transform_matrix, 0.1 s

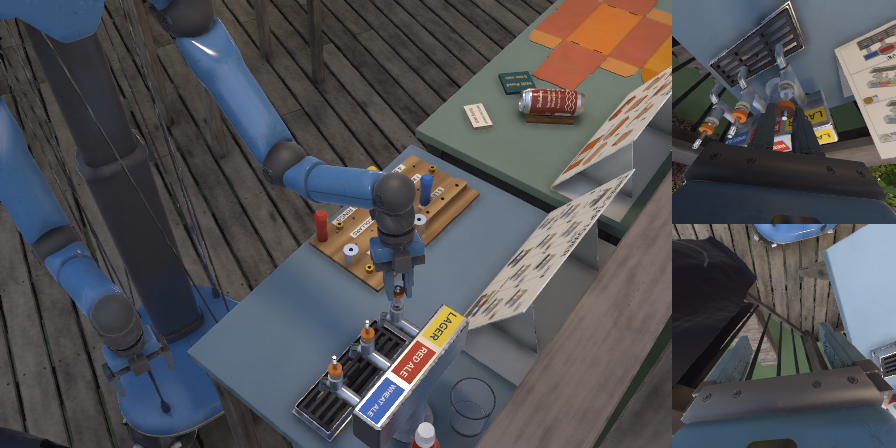R 478 -165 150, 0 0 -100, 0 100 0, 94. L 665 322 273, 25 -11 -96, 37 93 0, 25. Base. Camera 1244 -154 1341, -56 33 -76, 54 84 -4
right matrix: -1.000 0.000 0.000 0.478 0.000 1.000 0.000 -0.165 0.000 0.000 -1.000 0.150; gripper: 0.094
left matrix: -0.892 0.375 0.253 0.665 0.359 0.927 -0.106 0.322 -0.275 -0.004 -0.962 0.273; gripper: 0.025
base: 0.000 0.000 0.000

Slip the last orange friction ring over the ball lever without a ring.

left matrix: -0.892 0.374 0.252 0.665 0.359 0.927 -0.107 0.322 -0.273 -0.005 -0.962 0.258; gripper: 0.020
